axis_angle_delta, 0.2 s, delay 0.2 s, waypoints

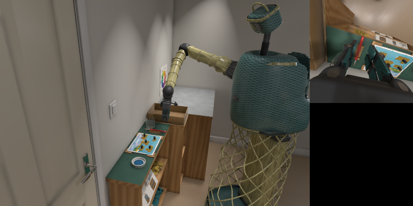R 556 -367 149, 6 -4 -100, 50 87 0, 32. Camera 1033 1161 944, -23 -89 -38, -97 24 1

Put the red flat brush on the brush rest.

position: -0.6 0.3 0.4; rotation: 0.60 0.42 -0.68 1.0
